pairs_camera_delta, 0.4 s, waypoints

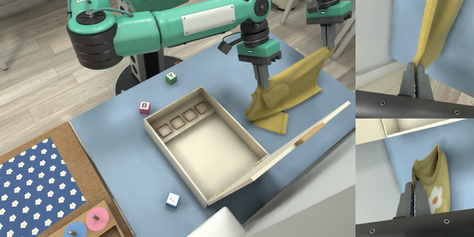R 242 -98 697, 31 83 47, -46 -30 83, 4. L 481 -235 783, 32 83 46, -48 -28 83, 3. Camera 1474, 1 -53 -85

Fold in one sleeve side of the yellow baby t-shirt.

R: position x=-17 y=-5 z=+37 rotation rx=-0.8 ry=+0.4 rz=-0.3 grip=-1 | L: position x=-16 y=-5 z=+37 rotation rx=-0.5 ry=+0.4 rz=-0.2 grip=-1
